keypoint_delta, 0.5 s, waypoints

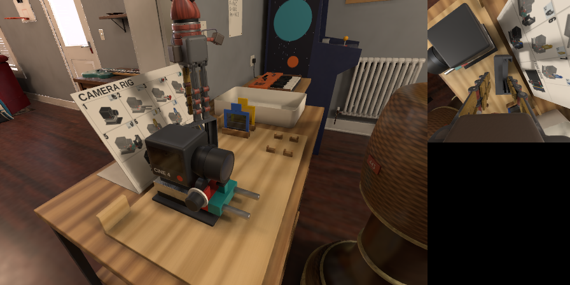R -60 199 526, 1 100 0, -56 0 83, 43. Camera 394, -3 50 87, 100 6 0

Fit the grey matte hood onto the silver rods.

R501535501499500498500500499
